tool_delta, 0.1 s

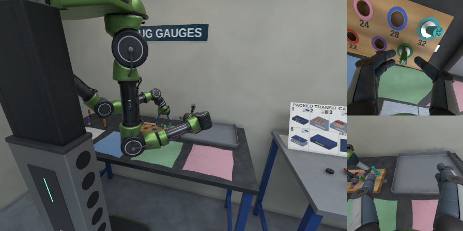R 120 397 926, 19 37 91, 98 0 -20, 126, tips 0 -75 146, 12 74 147, -12 74 147. L -72 512 1066, -5 100 -2, 99 5 -11, 39, tips 0 28 145, 12 -28 146, -12 -29 146. Base. Camera 577, 0 38 93, 100 -1 0

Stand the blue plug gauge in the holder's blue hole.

R500500500500500500500i500500500 L500500498500500500501t500501500i500500500m500500500 B500500500
